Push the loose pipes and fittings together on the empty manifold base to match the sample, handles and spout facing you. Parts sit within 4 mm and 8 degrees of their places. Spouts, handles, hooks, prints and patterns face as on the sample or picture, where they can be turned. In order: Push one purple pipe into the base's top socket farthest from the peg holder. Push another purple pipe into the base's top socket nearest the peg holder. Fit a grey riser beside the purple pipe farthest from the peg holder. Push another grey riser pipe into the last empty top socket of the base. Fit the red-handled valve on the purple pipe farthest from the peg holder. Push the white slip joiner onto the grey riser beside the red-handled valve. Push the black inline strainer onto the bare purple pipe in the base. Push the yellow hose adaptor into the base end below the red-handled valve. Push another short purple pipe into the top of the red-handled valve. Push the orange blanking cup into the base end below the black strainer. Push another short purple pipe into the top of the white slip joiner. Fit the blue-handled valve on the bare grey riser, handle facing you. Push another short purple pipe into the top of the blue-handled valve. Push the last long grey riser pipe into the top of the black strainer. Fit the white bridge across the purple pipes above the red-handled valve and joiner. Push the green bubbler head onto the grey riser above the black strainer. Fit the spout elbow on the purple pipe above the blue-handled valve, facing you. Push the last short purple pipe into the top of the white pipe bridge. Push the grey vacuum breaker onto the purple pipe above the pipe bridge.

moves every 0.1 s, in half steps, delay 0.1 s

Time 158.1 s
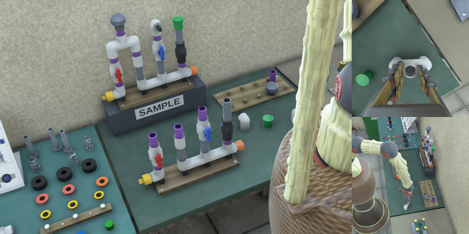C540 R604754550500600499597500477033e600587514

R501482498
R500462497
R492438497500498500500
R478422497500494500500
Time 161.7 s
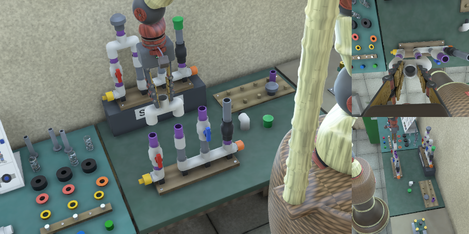C540 R474689487501600500593500536032e538547451

R501532496
R502512497
hold
hold
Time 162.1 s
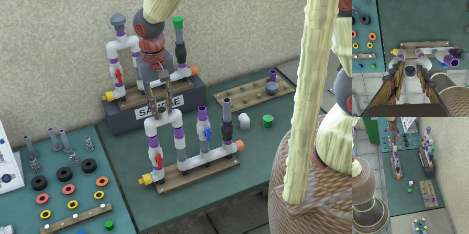C540 R473695486500600499592500538032e536549452

hold
hold
R506498499
hold
hold
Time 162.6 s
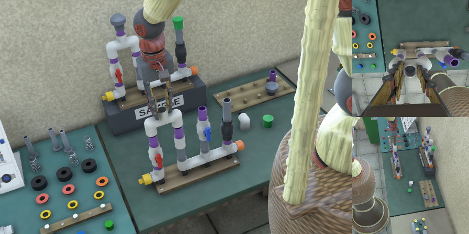C540 R473695486500600499592500538032e536549452

hold
R504504501
R504512501500502500500
R504516501
R503516500
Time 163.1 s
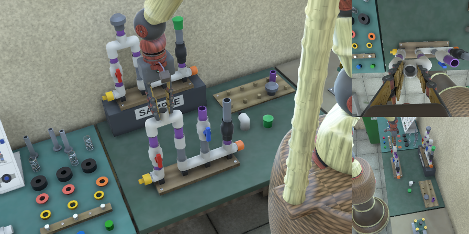C540 R474696487500600499592500538032e536550453

R504518498
R505524496
R507532497
R508538496
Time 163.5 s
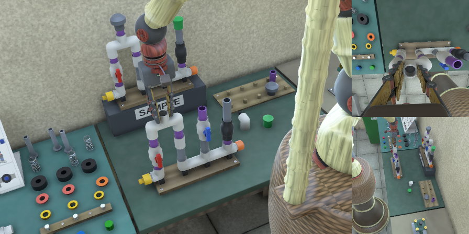C540 R474700487500600499593500538033e533552454

R508536496
R508532496
R508526496
R508524496
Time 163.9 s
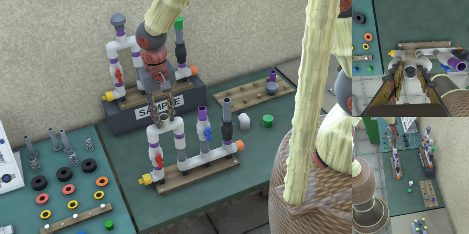C540 R474704487500600500593500538033e532554455

hold
hold
R505510496
R504500498497500500517
R504498498
